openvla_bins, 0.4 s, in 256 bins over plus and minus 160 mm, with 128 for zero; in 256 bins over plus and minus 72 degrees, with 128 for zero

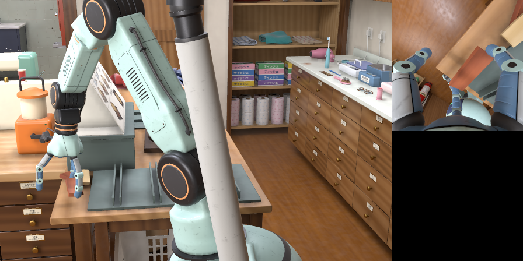R -363 148 1439, -10 96 27, 94 1 33, 116, tips 0 -63 149, 61 30 147, -61 30 148. Base. Camera 633, 0 -95 -30

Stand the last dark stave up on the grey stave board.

131 88 135 130 115 122 182 128 128 128 128 128 128 128 128 128 128 128 128
